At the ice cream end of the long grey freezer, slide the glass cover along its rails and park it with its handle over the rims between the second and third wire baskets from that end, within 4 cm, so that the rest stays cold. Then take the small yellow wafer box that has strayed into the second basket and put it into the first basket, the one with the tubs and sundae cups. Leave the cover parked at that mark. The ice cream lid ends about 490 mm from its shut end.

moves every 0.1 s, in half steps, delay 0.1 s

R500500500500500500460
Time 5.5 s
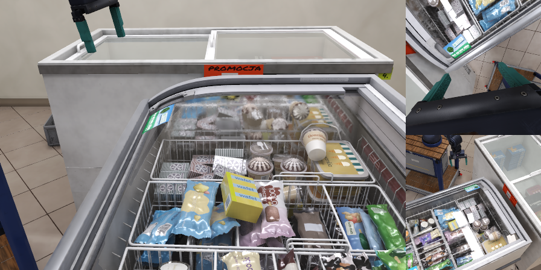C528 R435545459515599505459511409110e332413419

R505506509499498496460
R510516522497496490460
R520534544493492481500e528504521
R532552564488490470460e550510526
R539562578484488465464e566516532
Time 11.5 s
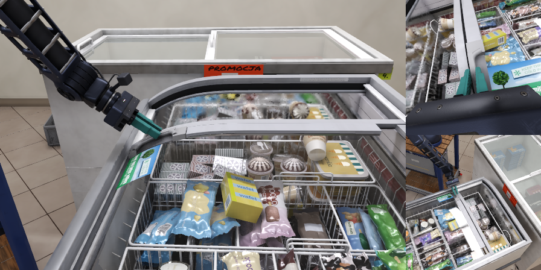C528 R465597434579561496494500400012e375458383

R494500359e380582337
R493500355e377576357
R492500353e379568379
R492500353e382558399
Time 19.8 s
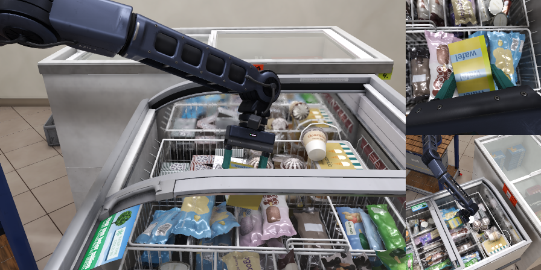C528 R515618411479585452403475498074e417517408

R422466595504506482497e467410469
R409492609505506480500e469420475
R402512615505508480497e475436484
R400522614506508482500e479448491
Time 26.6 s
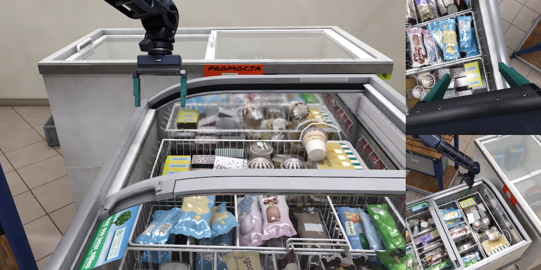C528 R465585453497591458400500506110e393466400

done
